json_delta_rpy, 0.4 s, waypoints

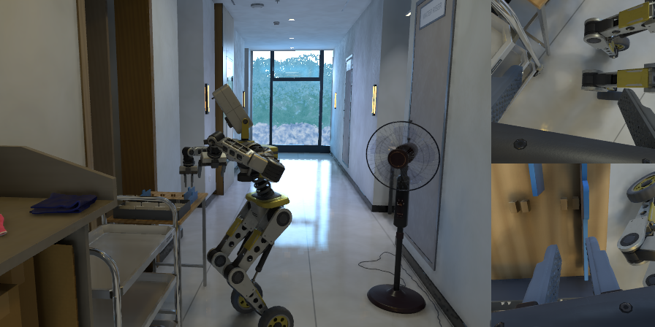R 225 -420 798, 1 1 -100, -92 38 0, 27. L 309 190 974, -7 -54 -84, -99 14 -1, 99. Base. Camera 970 1934 1312, -43 -89 -15, -90 43 0

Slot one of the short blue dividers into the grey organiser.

{"right": {"position": {"x": -34.4, "y": -21.7, "z": -1.0}, "rotation": {"roll": -0.2, "pitch": 0.5, "yaw": -9.8}}, "left": {"position": {"x": 0.6, "y": 0.2, "z": -0.3}}}
